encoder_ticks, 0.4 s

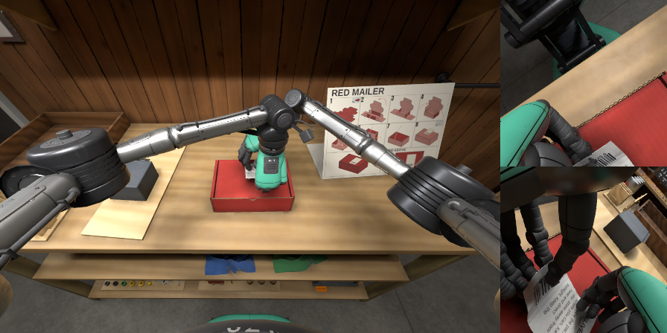R joints 64 19 -60 61 92 -79 -74, 528 -25 953, 4 2 -100, -26 97 1, 38, tips 15 20 124, 21 73 125, 4 73 125, -13 74 121, -27 76 109. L joints 75 10 -82 82 77 -96 -106, 454 -27 973, 53 7 -85, 85 3 53, 0, tips 15 -37 124, 21 -49 125, 5 -50 124, -13 -47 122, -27 -49 109. Torso joints 345. Base. Head 0 45. Camera 96 0 1402, 69 0 -73, 0 -100 0
2774,2259,1367,2741,3096,1147,1206,38,15,20,124,21,73,125,4,73,125,-13,74,121,-27,76,109,2905,2167,1117,2980,2924,954,843,0,15,-37,124,21,-49,125,5,-50,124,-13,-47,122,-27,-49,109,345,0,0,2048,2046,2555

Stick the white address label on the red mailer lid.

2769,2257,1368,2731,3099,1150,1196,38,15,21,125,21,73,125,4,73,125,-13,74,121,-27,75,109,2905,2167,1117,2977,2925,954,841,12,15,-28,124,22,-64,125,5,-61,125,-13,-62,123,-27,-63,109,345,0,0,2048,2047,2555
